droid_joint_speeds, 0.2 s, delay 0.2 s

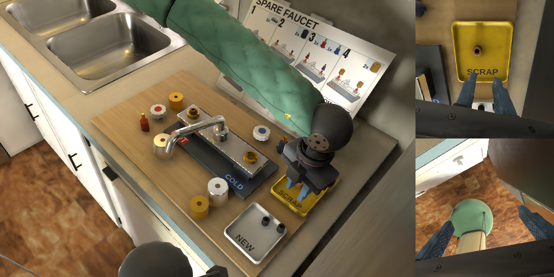R joints -7 27 -11 132 27 -115 29, 468 -276 981, 0 0 -100, 0 -100 0, 110. L joints 79 0 -109 63 -92 68 -115, 836 -200 975, 0 0 -100, 0 -100 0, 28. Torso joints 943. Base. Camera 451 -398 1575, 37 54 -75, 85 -53 3

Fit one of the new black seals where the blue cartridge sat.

[0.01, 0.00, -0.01, -0.01, 0.00, 0.00, 0.00, 0.00, -0.01, -0.05, -0.05, 0.20, -0.10, -0.03, -0.21, 0.75, 0.000, 0.000, 0.000, 0.00]
